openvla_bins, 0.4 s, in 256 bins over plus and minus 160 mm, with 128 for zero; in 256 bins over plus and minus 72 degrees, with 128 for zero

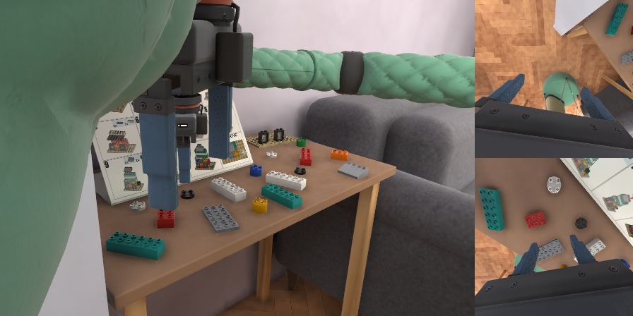R -105 24 751, -2 94 34, -11 -34 94, 62. L -37 7 331, -2 94 34, 30 -32 90, 110. Base. Camera 1113, 3 -94 -34

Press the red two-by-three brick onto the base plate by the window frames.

105 157 109 128 124 127 143 128 128 128 128 128 128 255 128 128 128
